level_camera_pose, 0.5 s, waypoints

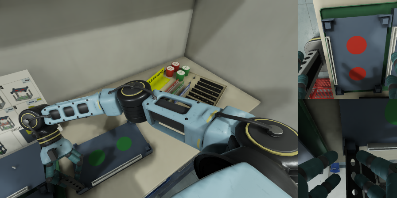R -255 508 131, 34 78 -53, 86 -2 51, 23, tips 19 -20 131, 19 20 131, -19 18 130, -19 -18 131. L -484 390 -113, 8 100 4, -49 0 87, 112, tips 19 66 131, 19 -66 131, -19 -66 131, -19 66 131. Base. Head -39 46. Camera 1446, 0 72 69, 100 0 0
R436627283534578447586498551023t500500500i500500500m500500500r500500500 L379598222508600504451500587112t500500500i500500500m500500500r500500500 B500500500 E500500

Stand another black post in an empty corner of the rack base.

R436609295534578447586498551024m500501500r500499500 L379598222508600505452500588112
